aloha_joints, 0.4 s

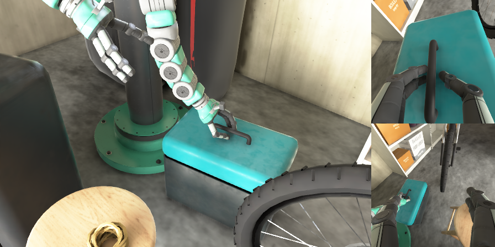R joints 52 13 26 35 34 5 -55, 484 -401 788, 66 40 -64, 49 -87 -4, 126, tips 0 -75 146, 12 74 147, -12 74 147. L joints -73 35 14 18 78 -12 64, 519 -50 361, 59 34 -74, 20 -94 -27, 20, tips 0 20 145, 12 -18 146, -12 -18 146. Camera 988 -799 1114, -52 57 -63, 74 67 0
[-1.273, 0.615, 0.236, 0.319, 1.367, -0.204, 1.121, 0.16, 0.000, 0.020, 0.145, 0.012, -0.018, 0.146, -0.012, -0.018, 0.146, 0.904, 0.228, 0.449, 0.611, 0.596, 0.080, -0.961, 1.00, 0.000, -0.075, 0.146, 0.012, 0.074, 0.147, -0.012, 0.074, 0.147]

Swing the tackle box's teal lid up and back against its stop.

[-1.275, 0.616, 0.237, 0.319, 1.364, -0.203, 1.126, 0.09, 0.000, 0.013, 0.145, 0.012, -0.018, 0.147, -0.012, -0.010, 0.146, 0.904, 0.228, 0.449, 0.611, 0.596, 0.080, -0.960, 1.00, 0.000, -0.075, 0.146, 0.012, 0.074, 0.147, -0.012, 0.074, 0.147]
